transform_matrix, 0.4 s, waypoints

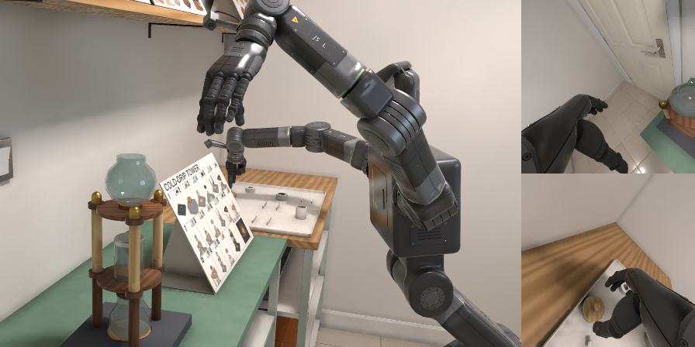R 511 -686 65, -1 -2 -100, -4 -100 2, 67, tips 15 6 125, 24 88 126, 6 88 126, -10 40 66, -22 39 60. L 520 479 468, 0 0 -100, -47 -88 0, 96, tips 15 12 123, 21 -106 124, 4 -106 125, -13 -107 122, -28 -104 102. Base. Camera 495 1380 597, -5 -97 -23, -100 3 6
right matrix: 0.999 -0.041 -0.008 0.511 -0.041 -0.999 -0.023 -0.686 -0.007 0.023 -1.000 0.065; gripper: 0.067; thumb: 0.015 0.006 0.125; index: 0.024 0.088 0.126; middle: 0.006 0.088 0.126; ring: -0.010 0.040 0.066; little: -0.022 0.039 0.060
left matrix: 0.881 -0.473 0.004 0.520 -0.473 -0.881 0.004 0.479 0.002 -0.005 -1.000 0.468; gripper: 0.096; thumb: 0.015 0.012 0.123; index: 0.021 -0.106 0.124; middle: 0.004 -0.106 0.125; ring: -0.013 -0.107 0.122; little: -0.028 -0.104 0.102
base: 0.000 0.000 0.000

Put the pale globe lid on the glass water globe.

right matrix: 0.999 -0.048 -0.002 0.510 -0.048 -0.999 -0.013 -0.685 -0.001 0.014 -1.000 0.027; thumb: 0.015 0.007 0.125; middle: 0.006 0.086 0.126; ring: -0.010 0.041 0.065; little: -0.021 0.039 0.060
left matrix: 0.881 -0.473 0.003 0.520 -0.473 -0.881 0.002 0.480 0.001 -0.003 -1.000 0.468
